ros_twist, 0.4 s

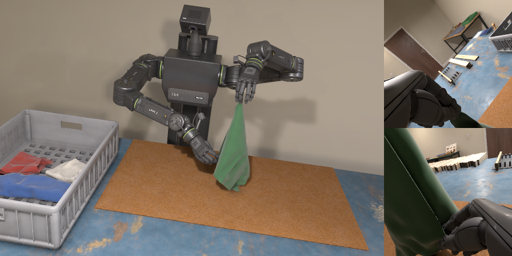R 585 181 112, -15 81 -57, 98 18 0, 0, tips 11 35 106, 19 44 106, 3 42 107, -10 38 102, -23 40 92. L 599 224 358, 25 -7 -97, -94 24 -26, 0, tips 13 -37 105, 21 -38 104, 6 -41 107, -11 -38 103, -24 -40 92. Base. Camera 1873 167 807, -91 -7 -41, -12 99 10

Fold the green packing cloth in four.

right_twist: {linear: {x: 0.000, y: -0.020, z: 0.010}, angular: {x: 0.00, y: 0.00, z: -0.02}}
right_gripper: {position: 0.000}
right_thumb: {thumb_x: 0.003, thumb_y: 0.016, thumb_z: -0.009}
right_index: {index_x: -0.003, index_y: -0.010, index_z: -0.004}
right_middle: {middle_x: 0.000, middle_y: -0.005, middle_z: -0.003}
right_ring: {ring_x: 0.000, ring_y: 0.000, ring_z: 0.000}
right_little: {little_x: 0.000, little_y: 0.000, little_z: 0.000}
left_twist: {linear: {x: 0.000, y: 0.000, z: 0.000}, angular: {x: 0.00, y: 0.00, z: 0.00}}
left_gripper: {position: 0.000}
left_thumb: {thumb_x: 0.000, thumb_y: 0.000, thumb_z: 0.000}
left_index: {index_x: 0.000, index_y: 0.000, index_z: 0.000}
left_middle: {middle_x: 0.000, middle_y: 0.000, middle_z: 0.000}
left_ring: {ring_x: 0.000, ring_y: 0.000, ring_z: 0.000}
left_little: {little_x: 0.000, little_y: 0.000, little_z: 0.000}
cmd_vel: {linear: {x: 0.000, y: 0.000}, angular: {z: 0.000}}
